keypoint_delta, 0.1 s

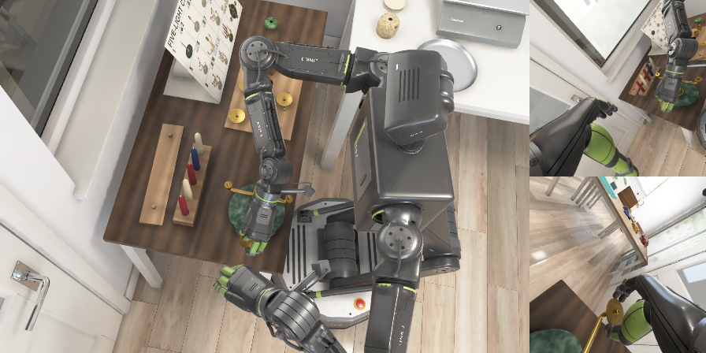R 30 1308 399, -30 95 -8, -7 -10 -99, 47, tips 14 15 124, 24 76 125, 6 78 126, -10 43 56, -22 42 51. L 23 1049 209, 0 100 0, 76 0 -65, 96, tips 15 12 123, 21 -106 124, 4 -106 125, -13 -107 122, -28 -104 102. Base. Camera 1448, 4 91 41, 100 -5 0

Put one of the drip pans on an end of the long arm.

R498479504502503521499499479t501489500i500511500m500511500r500498504l500499503 L500500500 B500500500
